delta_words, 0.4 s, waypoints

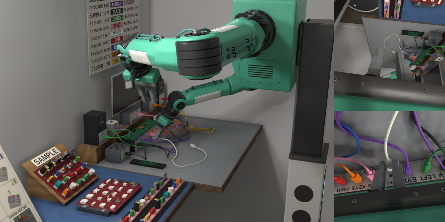R -39 761 2123, -44 88 17, -37 -1 -93, 12. L -51 416 1521, 23 86 45, -89 0 46, 24. Base. Camera 803, 0 29 96, 100 -1 0

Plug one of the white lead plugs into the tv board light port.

R right 0 close 12 L right 0 B500500500
